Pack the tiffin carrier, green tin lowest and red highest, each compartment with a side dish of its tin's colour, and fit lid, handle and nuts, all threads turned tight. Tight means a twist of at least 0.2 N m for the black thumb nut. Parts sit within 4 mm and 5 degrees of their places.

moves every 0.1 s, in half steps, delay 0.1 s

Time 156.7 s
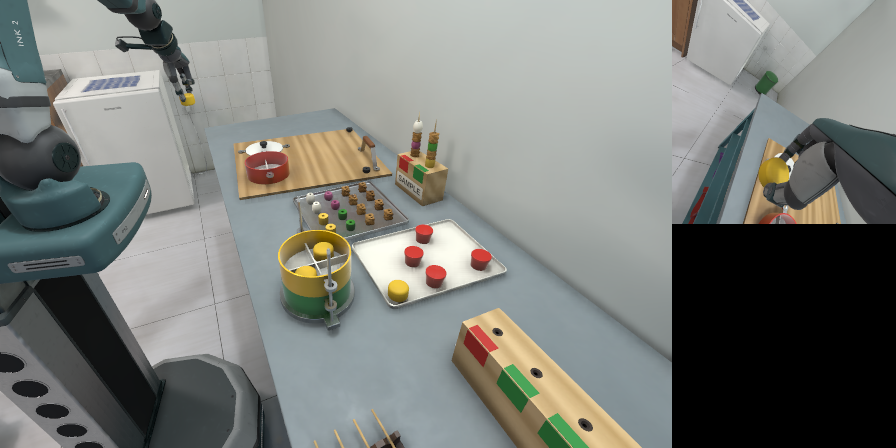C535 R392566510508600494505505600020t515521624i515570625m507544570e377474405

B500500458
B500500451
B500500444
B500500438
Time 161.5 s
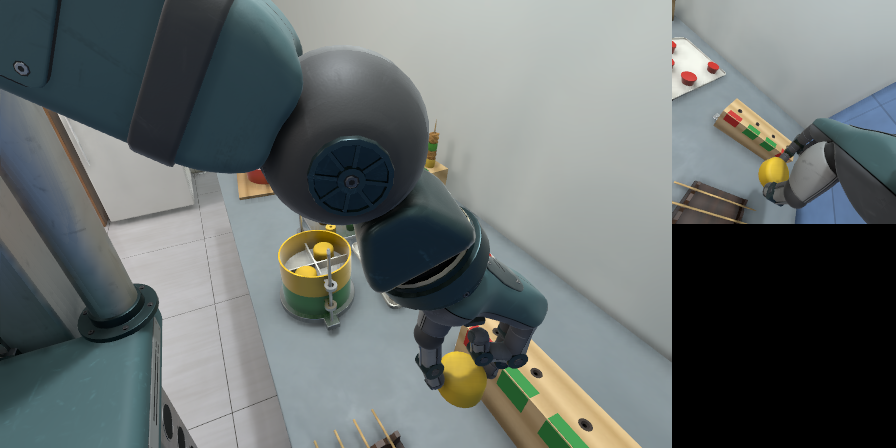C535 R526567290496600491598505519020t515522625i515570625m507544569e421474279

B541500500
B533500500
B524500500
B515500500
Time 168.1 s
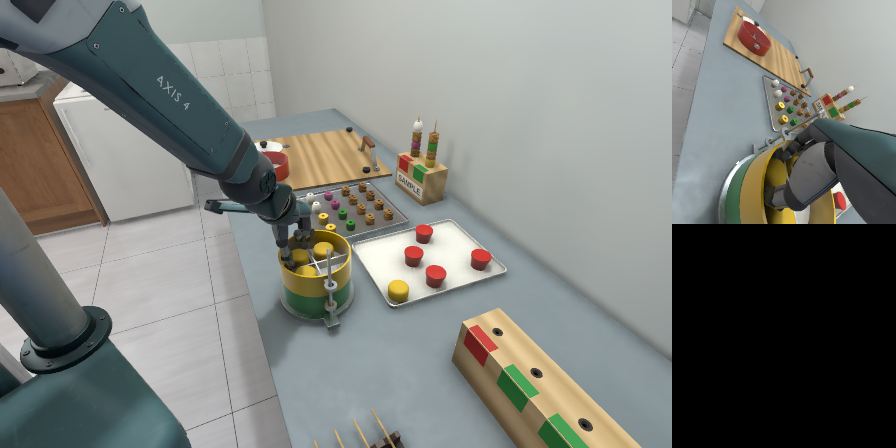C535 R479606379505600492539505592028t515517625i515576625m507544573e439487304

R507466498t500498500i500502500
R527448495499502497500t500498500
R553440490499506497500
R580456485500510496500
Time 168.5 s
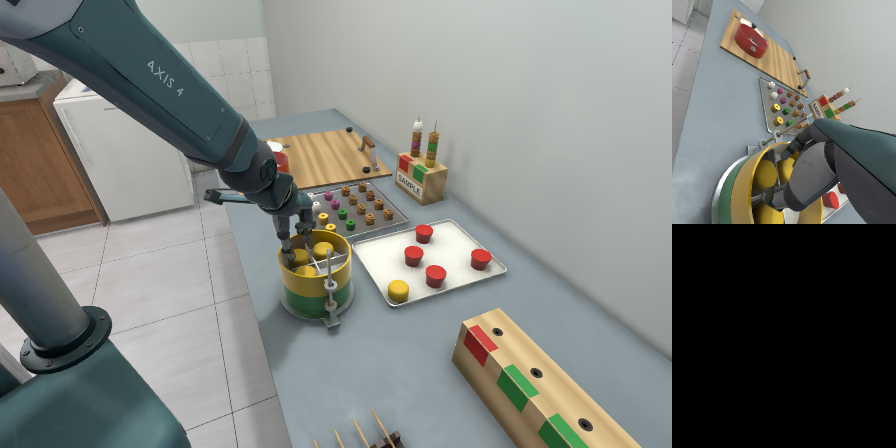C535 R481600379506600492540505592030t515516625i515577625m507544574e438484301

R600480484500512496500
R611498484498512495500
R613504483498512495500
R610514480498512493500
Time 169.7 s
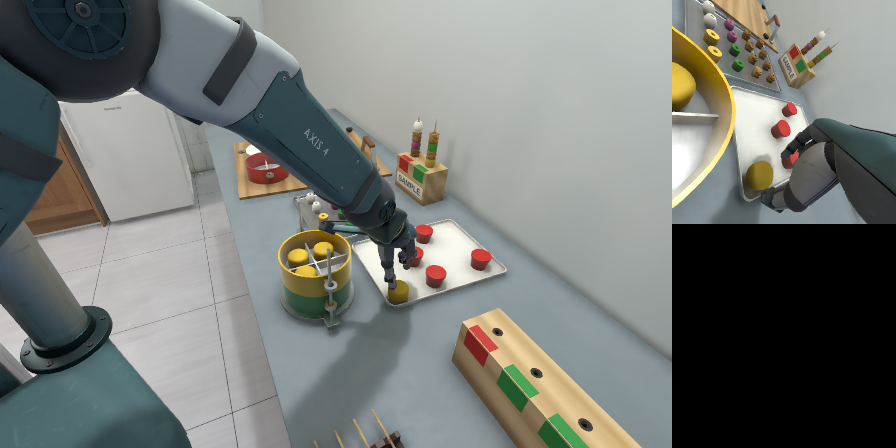C535 R527615372511599488555504583030t515515625i515578625m507544574e462501307

R500504500
hold
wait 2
R500506500
R499514502
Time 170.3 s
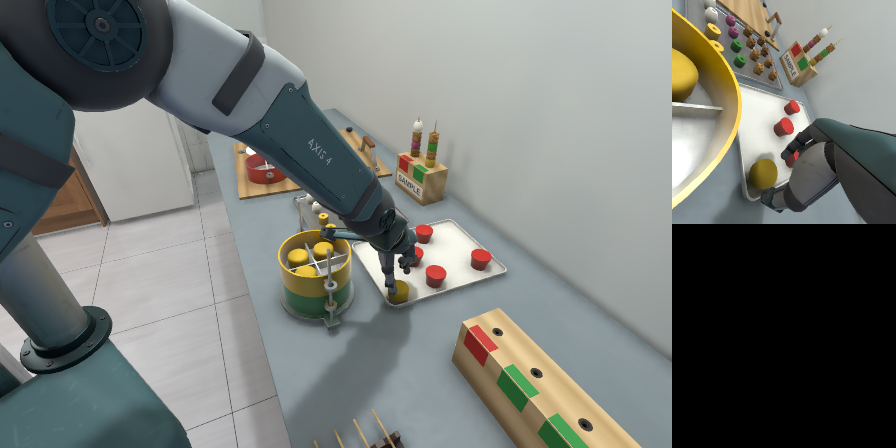C535 R527617372512599488555503583030t515515625i515578625m507544574e463502308

R497522501
R497524501
R498520499
R500514500
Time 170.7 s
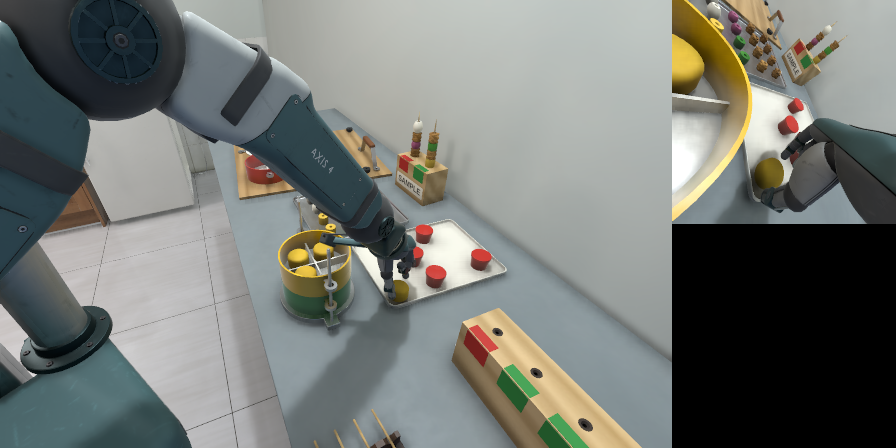C535 R527621372512599488555504583030t515515625i515578625m507544574e464505309

R501508498
hold
hold
Rt500506500i500495500
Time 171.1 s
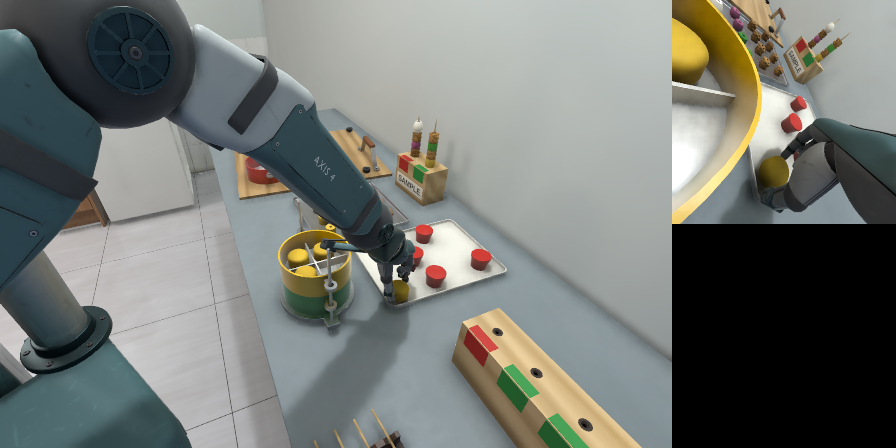C535 R527623372512599488555503583030t515515625i515578625m507544574e465506310

hold
Rt500506500i500495500
Rt500505500i500494500
Rt500505500i500494500
Rt501502499i501497499
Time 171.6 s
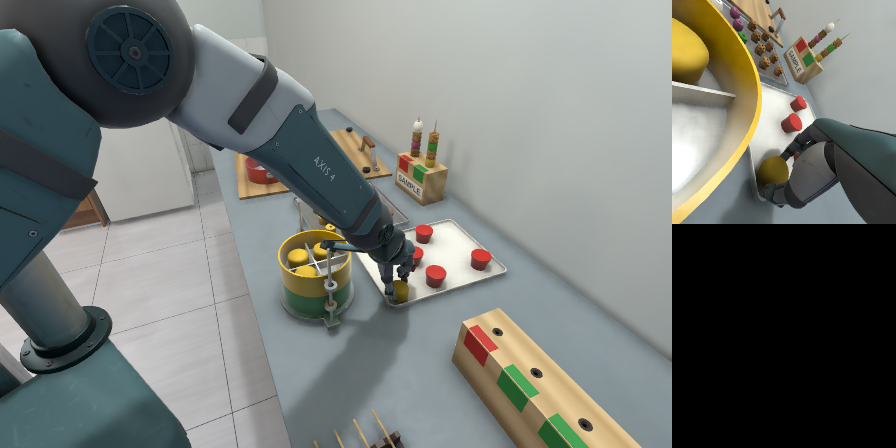C535 R527623372512599488555503583022t515521625i515572626m507544574e465506310

Rt501503499i501497499m500500498
Rm500500497
Rt500504500i500496500m500500497
Rm500500498
hold
R500498500
R500486500
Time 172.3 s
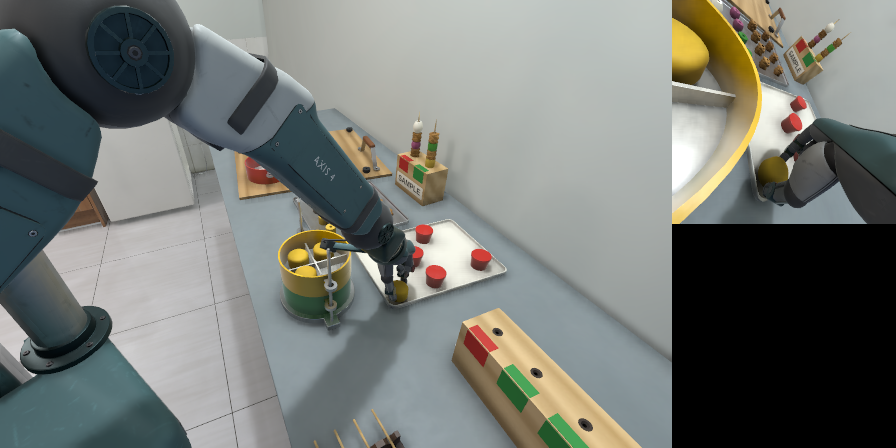C535 R527623372512599488555503583021t515522625i515571626m507544570e465506310

R497468501
R494440500
R487416500500498500500
R475404499500496500500
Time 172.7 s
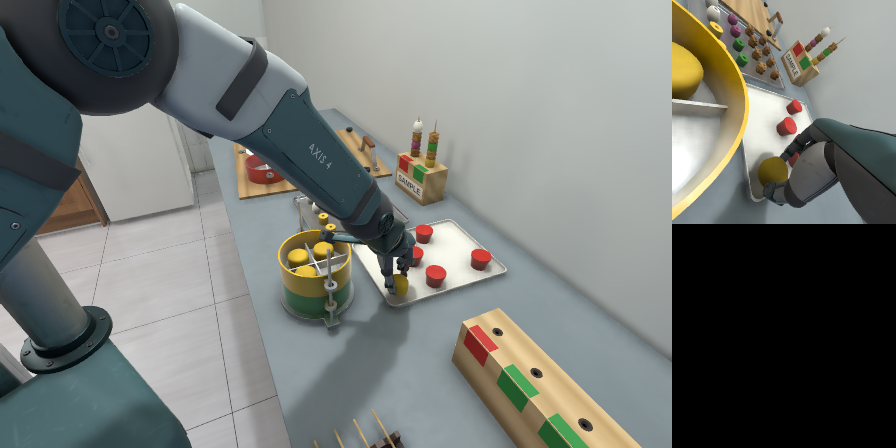C535 R527617372512599488555503584020t515522625i515571626m507544570e462502308

R460406498500494500500
R443416498499492502500
R428430498499490502500
R415450498499488502500
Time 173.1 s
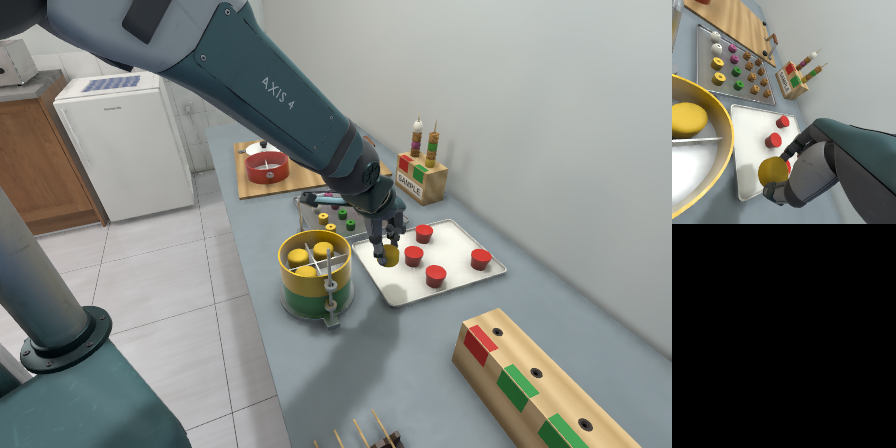C535 R519598372512599489552503586020t515522625i515571626m507544570e452490301

R409468498500486500500
R417488499500488500500
R432502500499490502500
R457514501499494502500
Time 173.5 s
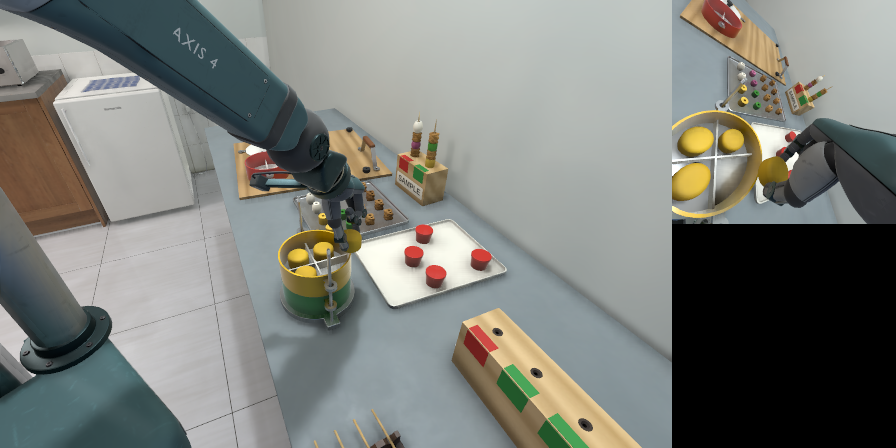C535 R504590371514599490545503589020t515522625i515571626m507544570e442483295

R478518500
hold
hold
R499500502
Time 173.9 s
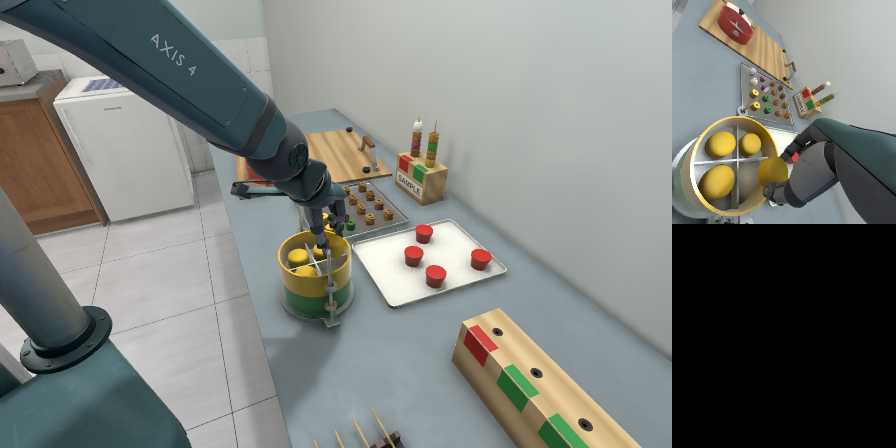C535 R496593371513599490541503591020t515522625i515571626m507544570e440482295

hold
hold
hold
R500510500
R499524502
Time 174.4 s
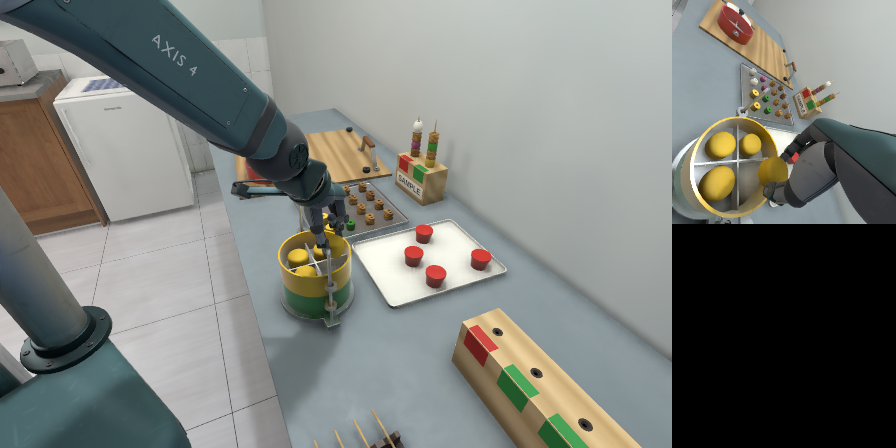C535 R496593371513599490541503591020t515522625i515571626m507544570e440482295

R499538502
R502544501
R500542500
R500536500
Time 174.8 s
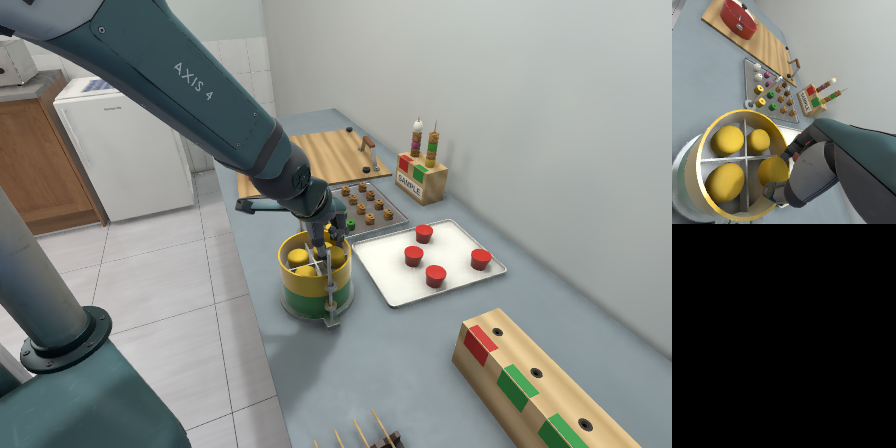C535 R496601371513599490541504591020t515522625i515571626m507544570e443485299

R500526500
R499518497i500498499m500500499
R498508499t500501500i500499500
Rt500499500i500501500m500500501
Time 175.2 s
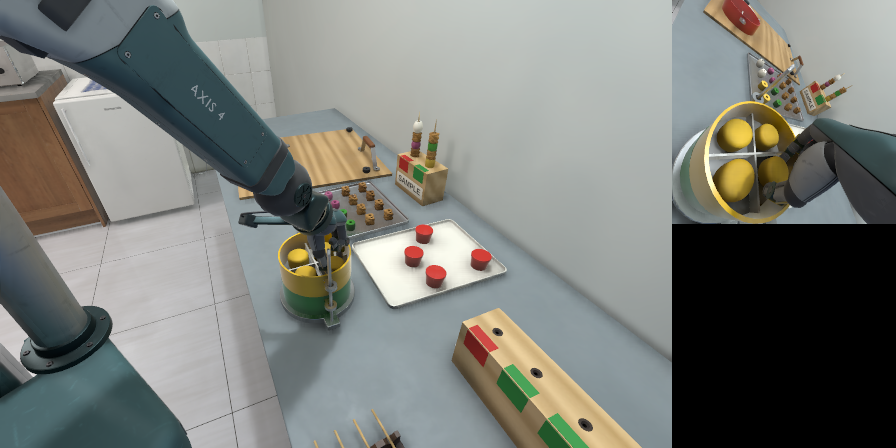C535 R496606371513599490541503591020t515522625i515571625m507544570e445487302

R500500500t500496500i500503500m500500501
Rt500494500i500505500
Rt500496500m500500502
Ri500502500m500500503
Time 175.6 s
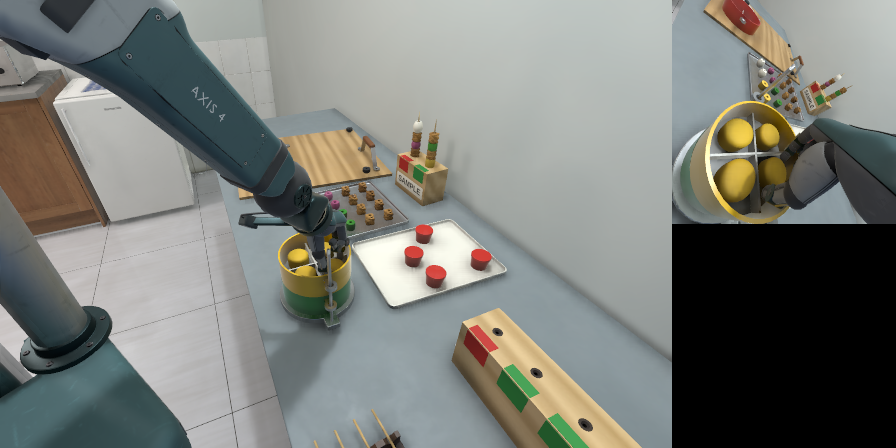C535 R496607371513599490541503591027t515517625i515575626m507544570e445487302

Rt500500499
hold
Rt500501500m500500501
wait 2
R499484502
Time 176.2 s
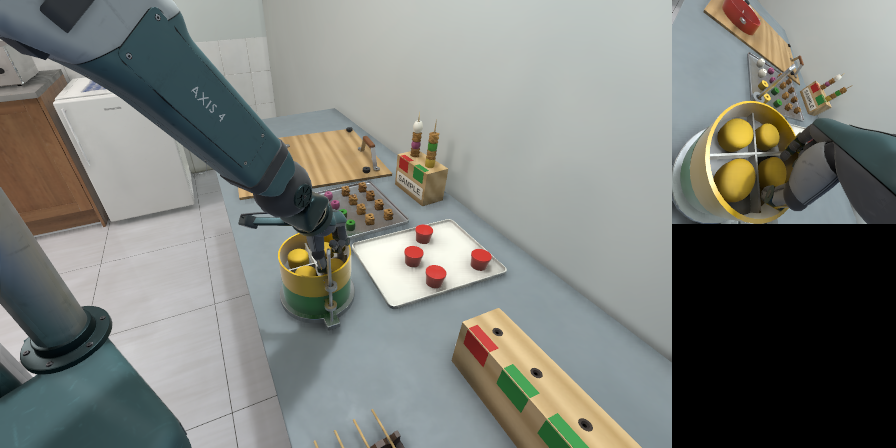C535 R496607371513599490541503591027t515517625i515576626m507544574e445487302

R500464506500498500500t500505500i500494500
R498440527503498499500
R500432551505496498500t500505500i500494500
R500450579509496499500t500505500i500495500
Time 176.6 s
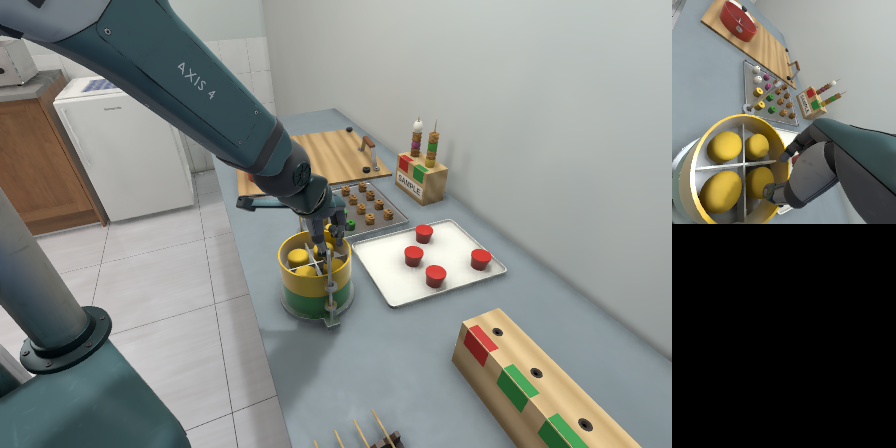C535 R496598375514599492540502592021t515521625i515571626m507544574e443485300

R498476596511496498500t500502499i500497499
R499494594510496497500t500504499i501495499m500500498
R498498578509496499500m499500500
R497500554507498498500t500503500i500497500m500500499
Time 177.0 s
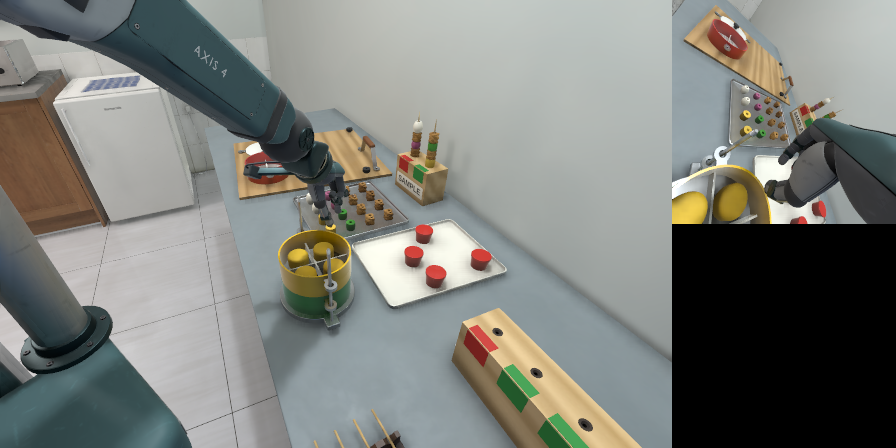C535 R496593394515599498537496593014t515526624i516566625m507544573e443489305

R496500533m500500498
R498500516503498499500m500500497
Rt500499500i500503500m500500502
Rm500500502
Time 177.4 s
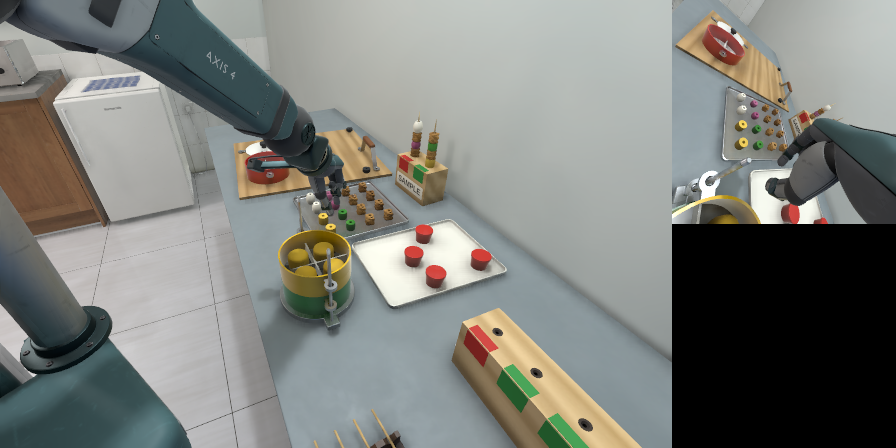C535 R496593400516599501536493593011t516528624i515564625m506544571e444492309

Rm500500502
Rm500500501
B494500494
B483500484
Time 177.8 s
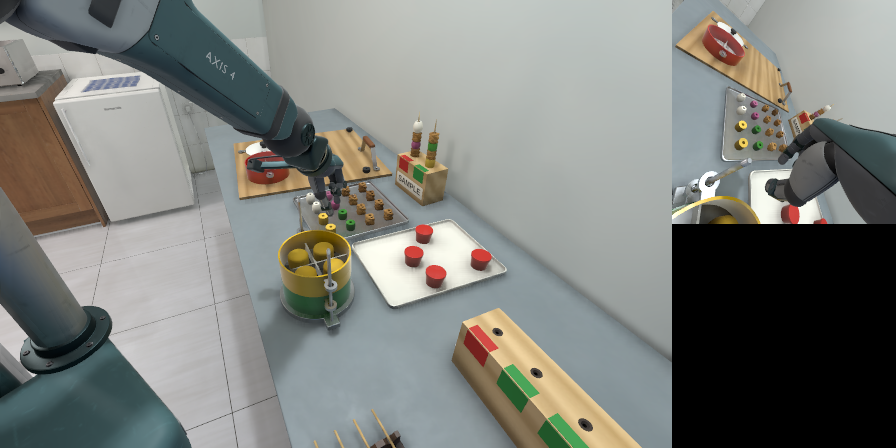C535 R496593400516599501536493593014t515527624i516568625m507544574e444492309

B470501470
R497500501 B458502458
R501500498 B448502449
B441503444
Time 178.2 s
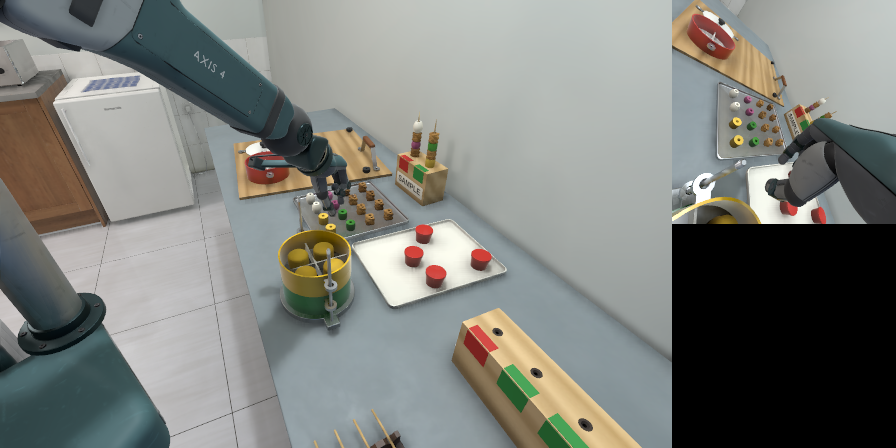C535 R498593399516599500545493589014t515527624i516568625m507543574e438492313

B436504437
B433504433
B433504435
B436504438
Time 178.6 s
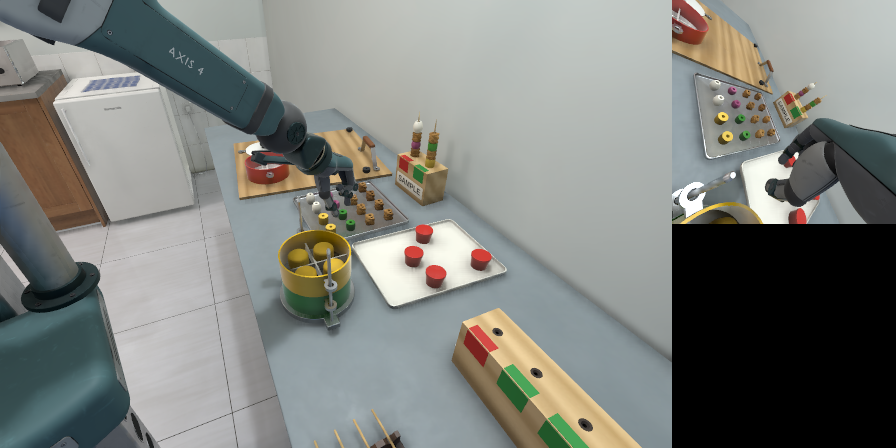C535 R500593399516599497560493579014t515527624i516568625m507543574e426492324

B441503442
B447503449
B457502458
B468501468
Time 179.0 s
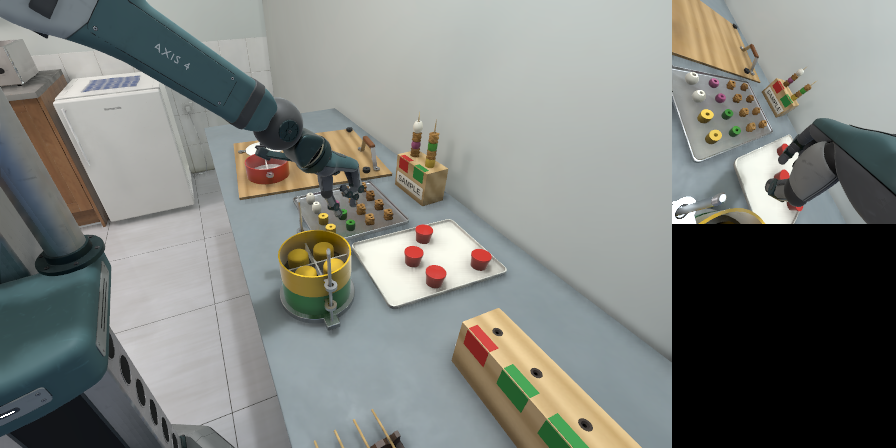C535 R503593398515599494573493568014t515527624i516568625m507543574e417492337

B480501481
R501500498 B490501492
R500498500 B491501503
B483500511
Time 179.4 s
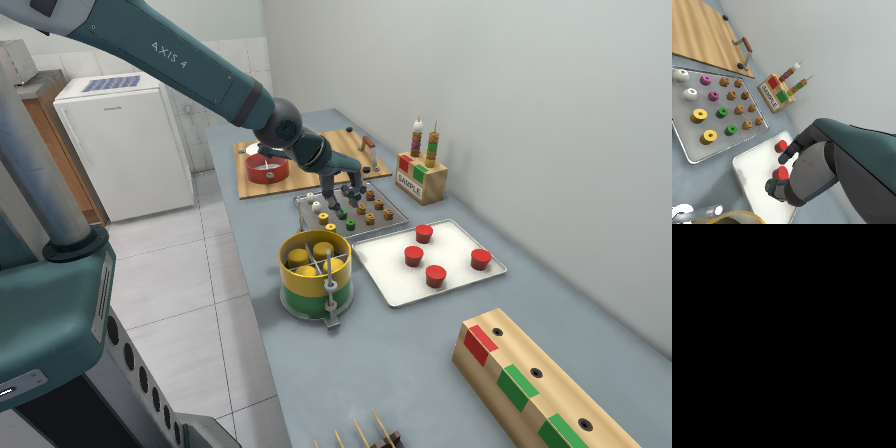C535 R503593398515599494576493565014t515527624i516568625m507543574e414492343

B469500519
B457500526
R497500503 B447499531
R497500501 B440498537
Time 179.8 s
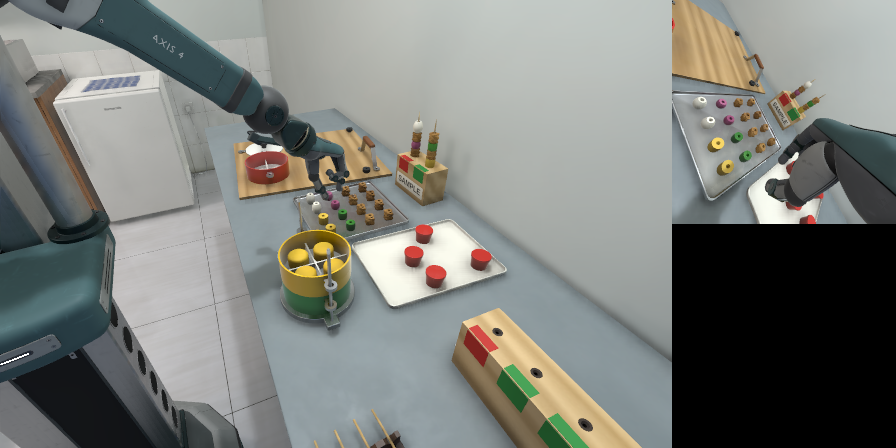C535 R493593418515599494572493569014t515527624i516568625m507543574e408492355

B435498539
B432498539
B433498539
B436498538
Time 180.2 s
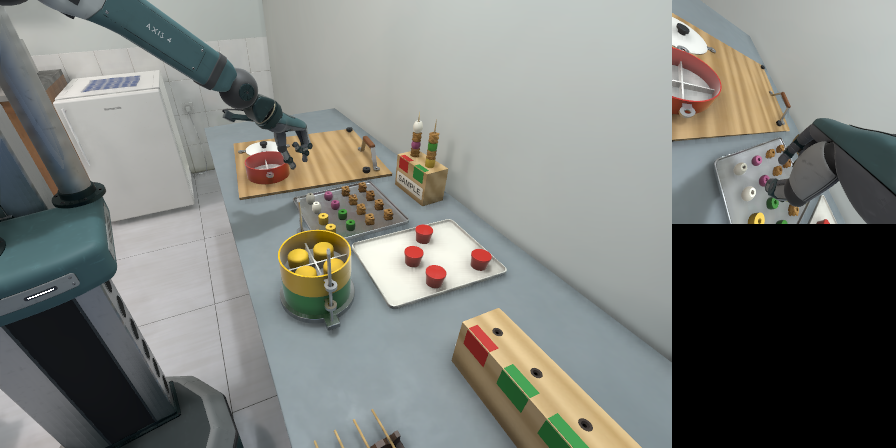C535 R471593457515599496565493576014t515527624i516568625m507543574e394492384

B442498535
B450498530
B460499524
B472499515
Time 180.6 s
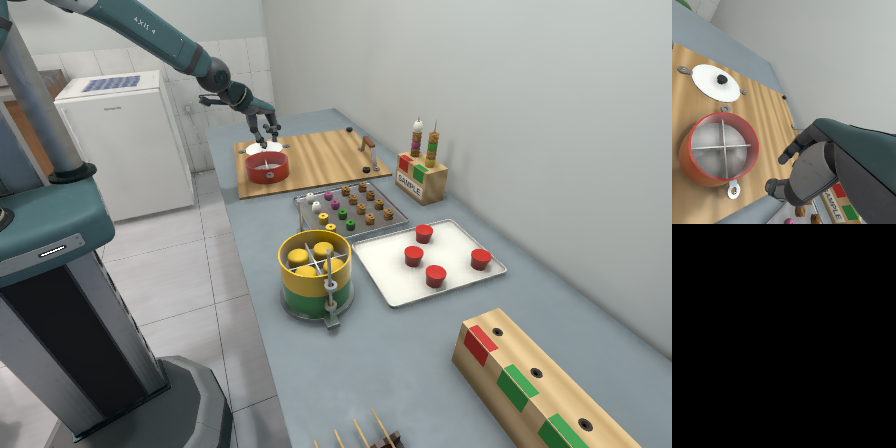C535 R449593488516599497557493582014t515527624i516568625m507543574e378492409

R503500497 B485499509
hold
R501500496
hold
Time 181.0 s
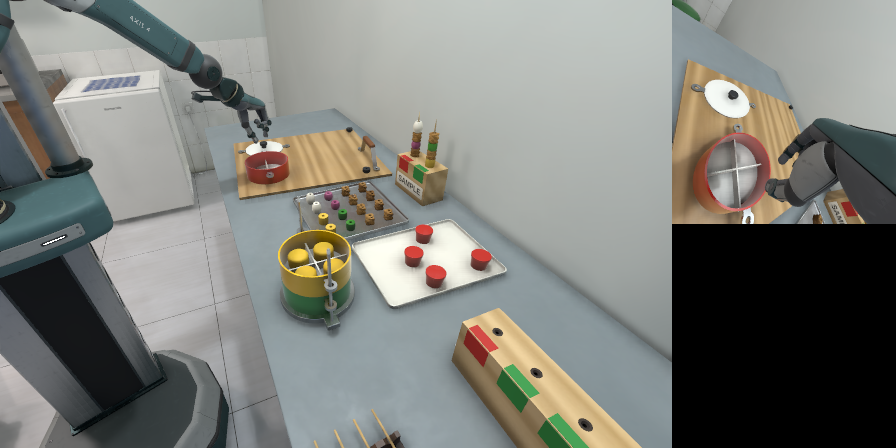C535 R443593495516599498555493583014t515527624i516568625m507543574e372492417

hold
hold
hold
R500510504 B500500500
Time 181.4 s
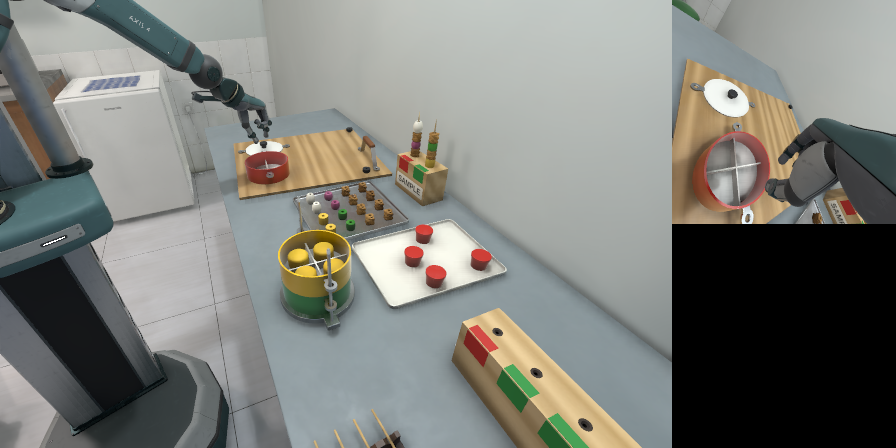C535 R443593494516599498555493583014t515527624i516568625m507543574e372492417

R500526513500498500500
R497548525500496500500
R497562531500496500500
R496562533500496500500
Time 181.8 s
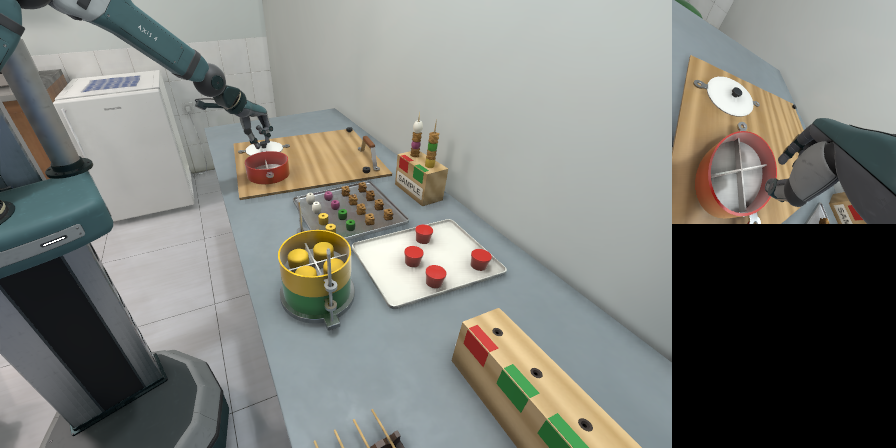C535 R443600498516599498554493584014t515527624i516568625m507543574e374495420

R496554528501496498500
R497538518
R498522510500498500500
R498508506
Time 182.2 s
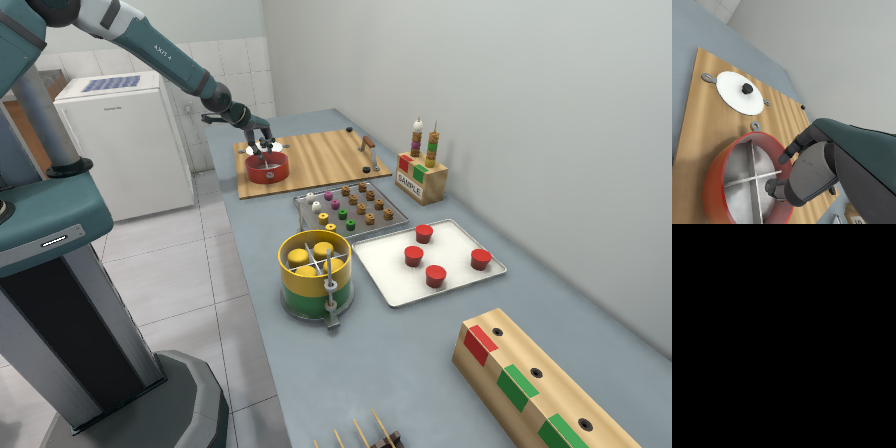C535 R443610503516599498552493585014t515527624i516568625m507543574e378502426

hold
R500500500
hold
R500502500
R500508500
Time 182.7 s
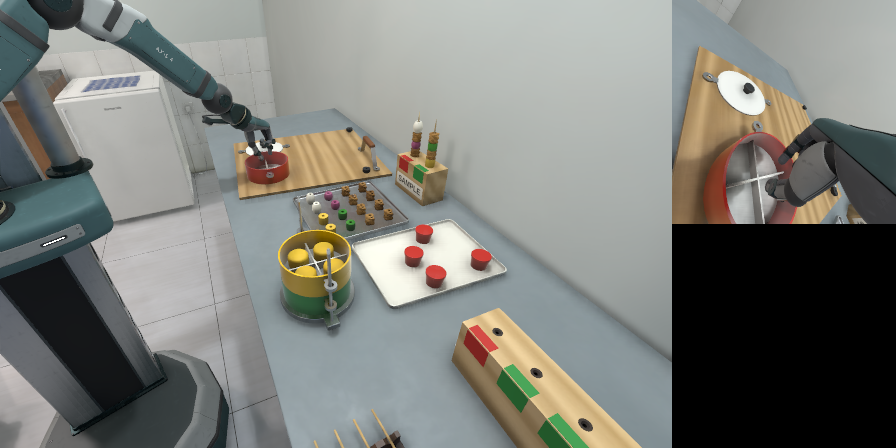C535 R443611503516599498551493585014t515527624i516568625m507543574e378503427

R498518499
R498530499
R498538499
R500540500
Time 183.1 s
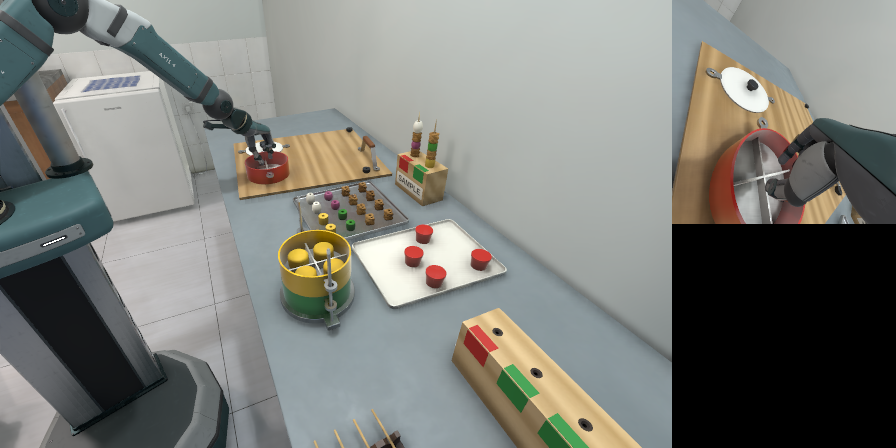C535 R442615503516599498551494585014t515527624i516568625m507543574e379505428

R500536500
R500528500
R500520500
hold
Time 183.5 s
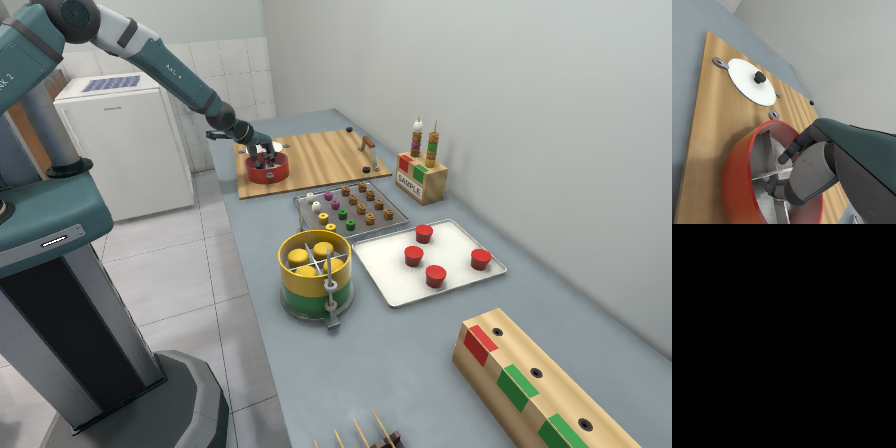C535 R442622503516599498551493585014t515527624i516568625m507543574e381509430

R500504500
hold
Rt500504500i500497500
hold
Ri500497500
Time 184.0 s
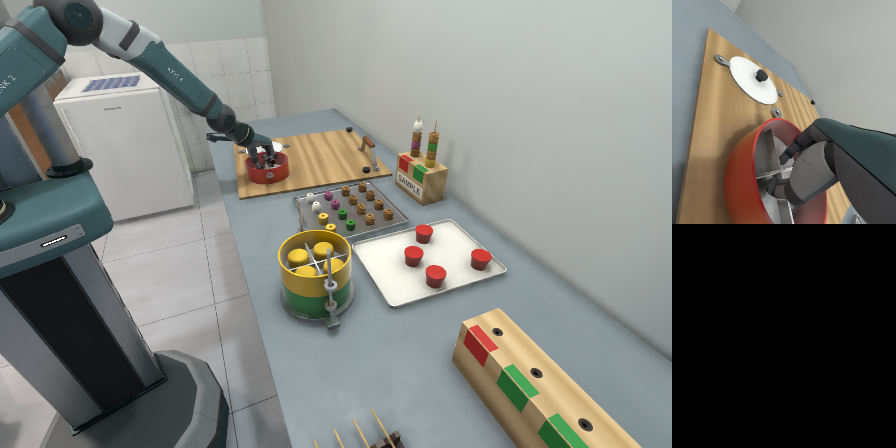C535 R442623503516599498551493585011t516528624i516566625m507543574e382510431

Rt500503500i500497500
Ri500497500
Rt500503500i500496500
Ri500496500
Rt499503500i500496500
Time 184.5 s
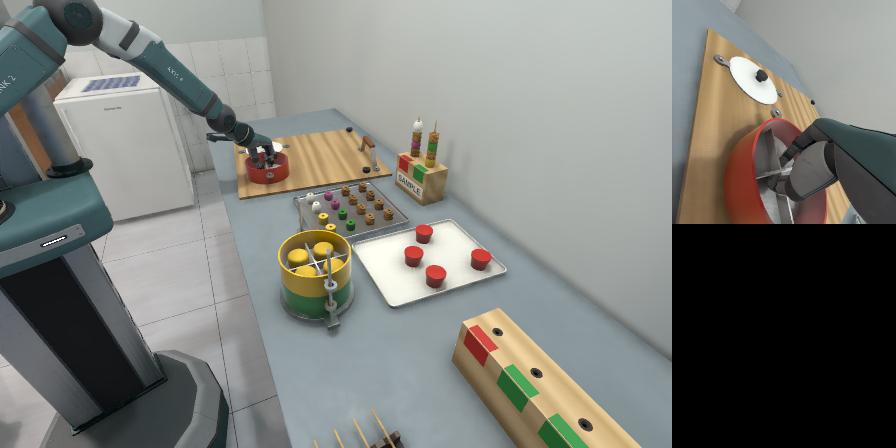C535 R442623503516599498551493585005t516533624i516562625m507543574e382510431

Rt499503500i500496500
Rt499498500i500496500
Rt500497500
Rt501503499i501497499
Rt501507499i501495498m500500497
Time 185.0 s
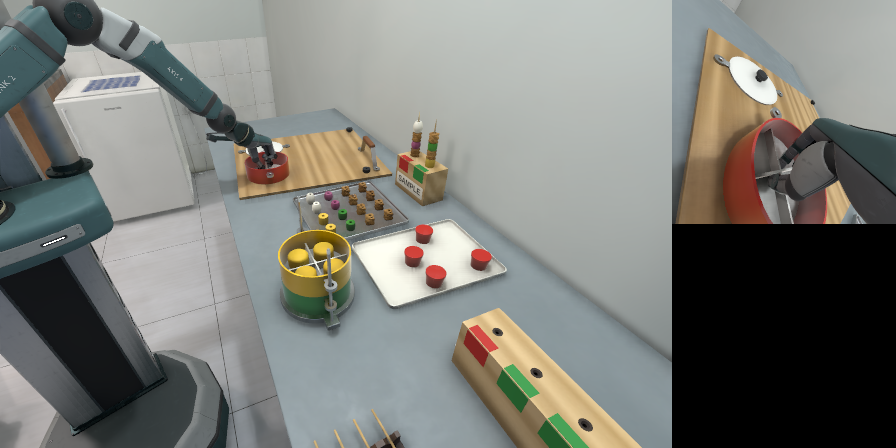C535 R442623503516599498551493585002t515533624i516557626m507543574e382510431

hold
Rm500500497
Ri500495498m500500497
Rm500500497
Rm500500497
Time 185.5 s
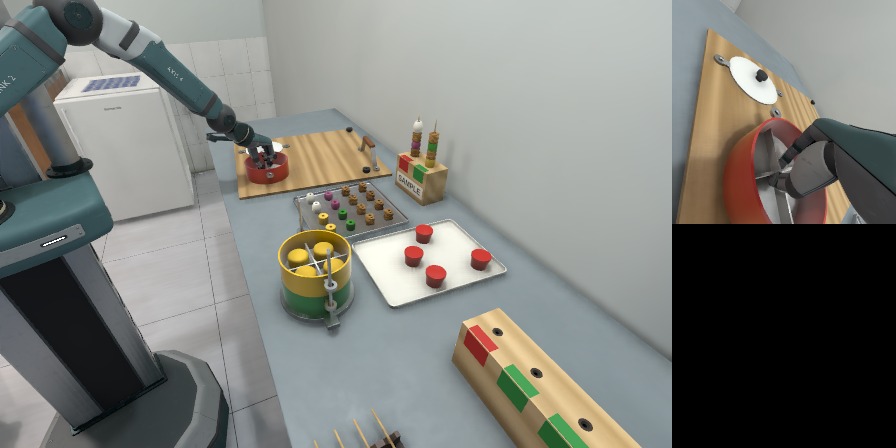C535 R442623503516599498551493585000t515535624i516556625m507544570e382510431

hold
R501496492i501495499m500500497
R502488477500502500500
R504476455501506498500
R508464428501510498500t500506498m500501498
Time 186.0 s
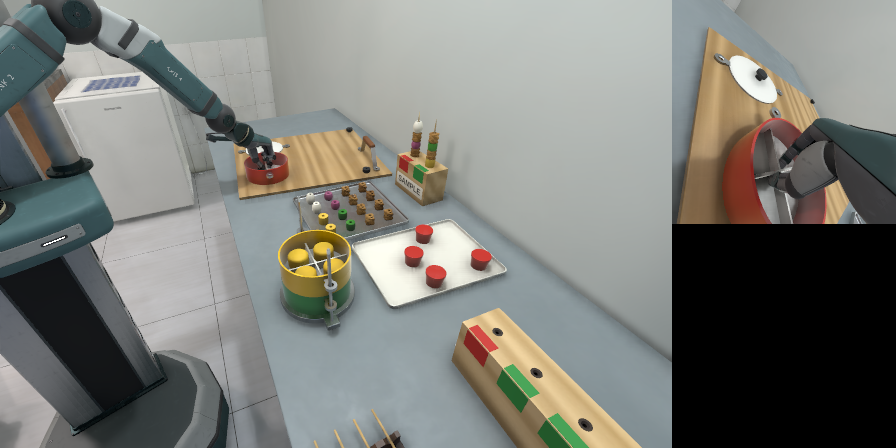C535 R443623501516599498552494585000t515535624i516556625m507544566e381509430

R510454410500512500500
R511452402500514500500t501508497i501493497
R510452399498514499500t501509497i501492497m500500499
R513452398497514501500t501510497i502490496m500500499
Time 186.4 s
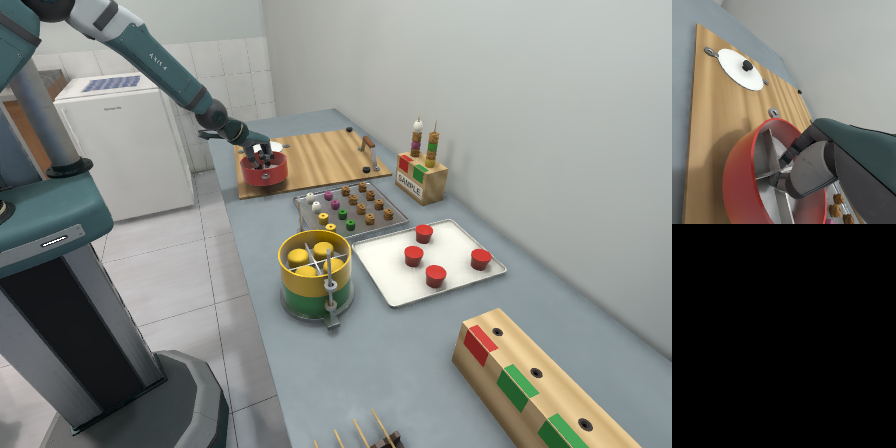C535 R444614485516599497559492581000t515536624i516556625m507545564e379498420

R513452398497516501500t501512496i502489496
R513452398500516500500t501513496i502488495m500500499
R513452398500518500500
R514452396498518499500
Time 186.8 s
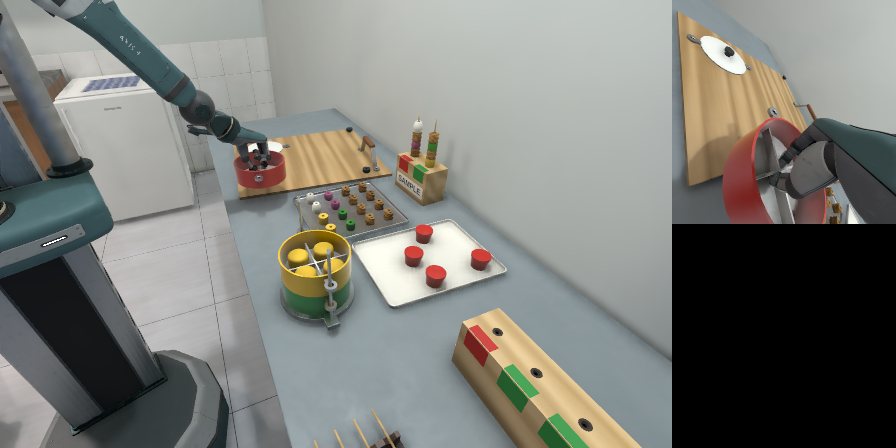C535 R446605464516599495567493574000t515536624i517556625m507545563e375488408

R515452397497518501500
R515452397497518501500
R514450396498520499500
R514450396498520499500
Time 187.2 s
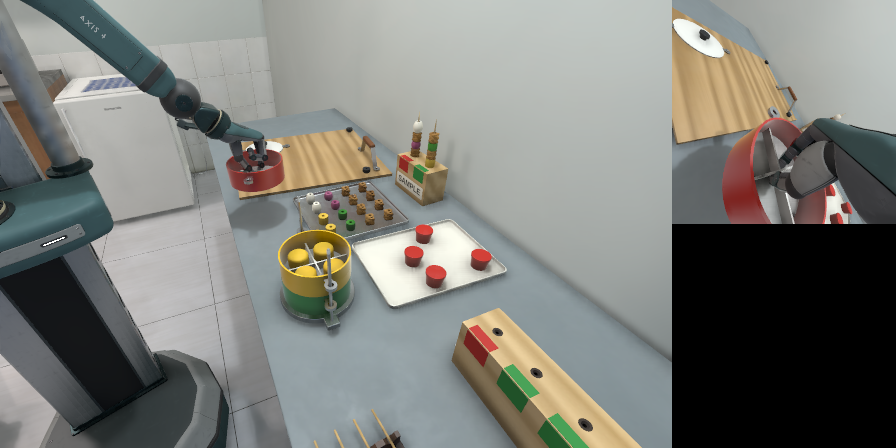C535 R449595443515599492576493564000t515536624i517555625m507545563e368481396

R514452396498522499500
R514452396498522499500
R514452394497522501500
R514452394497522501500
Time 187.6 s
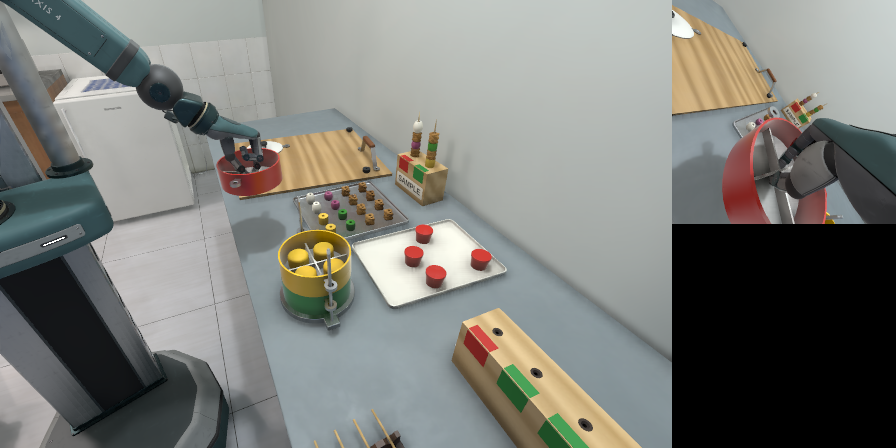C535 R451586423515598490585493552000t515536624i517555625m507545563e360476386

R515452397498522499500
R515450397498524499500
R513454402498522499500
R511460414498518499500
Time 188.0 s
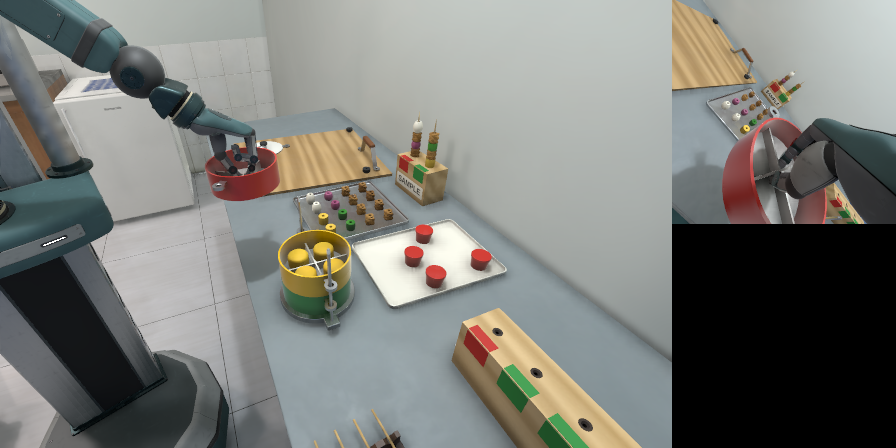C535 R453576402513598488592493538000t515536624i517555625m507545563e352473380

R508470434497514501500
R506480455499510502500
R504490474
hold
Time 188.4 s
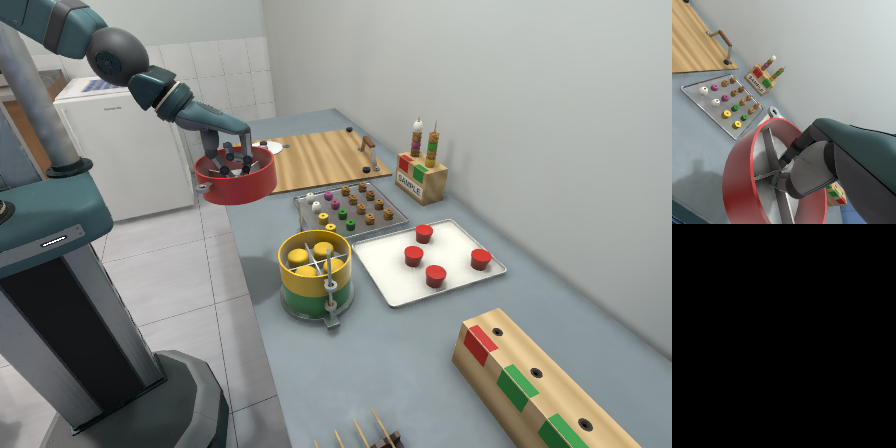C535 R454570389511598486596494528000t515536624i517555625m507545563e348473378

hold
hold
hold
R500498500501500498500 B504500499
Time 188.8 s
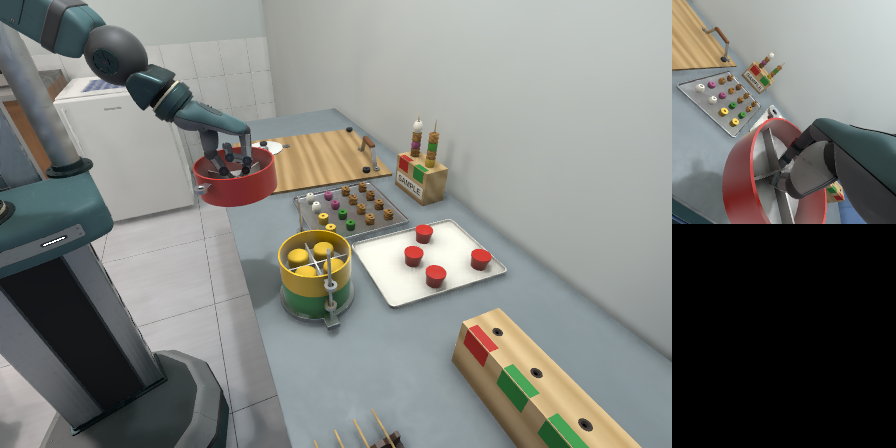C535 R455570388510598485596494528000t515536624i517555625m507545563e348473378

B512500498
R501498498500500500500 B521500497
Rt502513496i501489496 B529500496
B537500494
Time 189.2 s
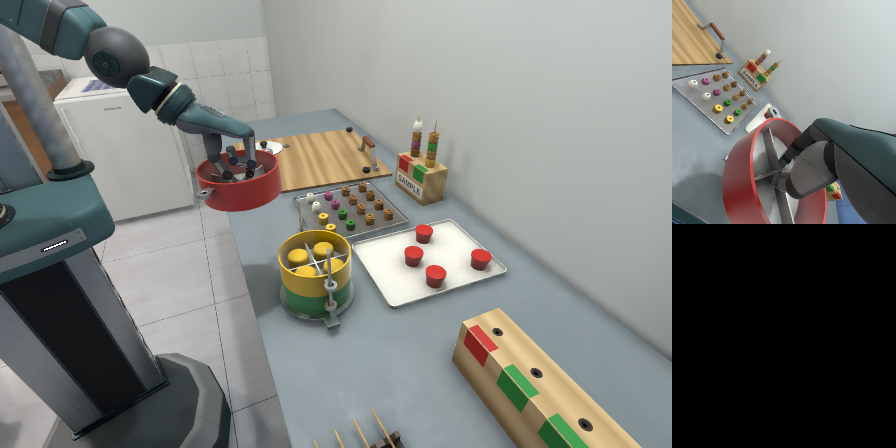C535 R458569382511598485596493527000t515536624i517555625m507545563e350473375

B544500493
B551500492
B557500491
B563499490
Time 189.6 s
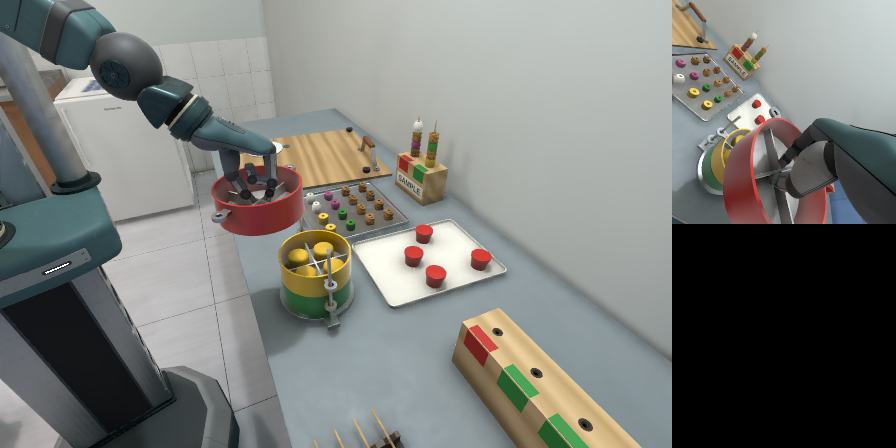C535 R470569365510598485597494525000t515537624i516556625m507545563e361473360

B567499489
B570499490
B572499490
B574499489
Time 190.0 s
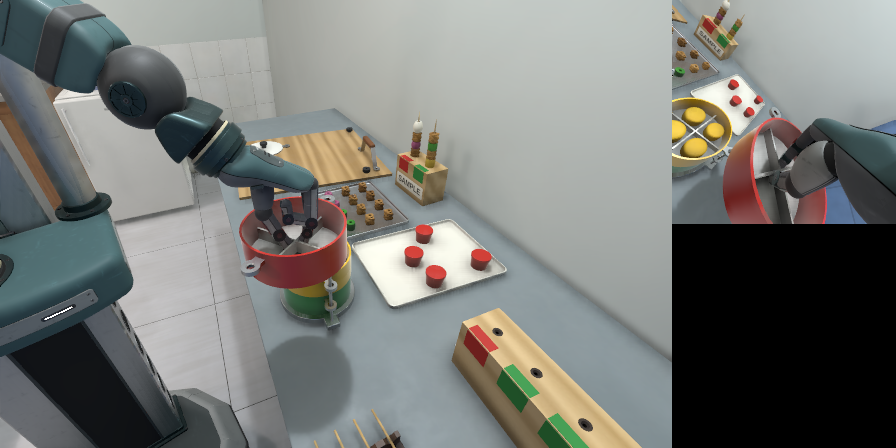C535 R486569338510598485597494522000t515537624i516556625m507545563e377473338

B574499490
B573499490
B571499490
B568500490
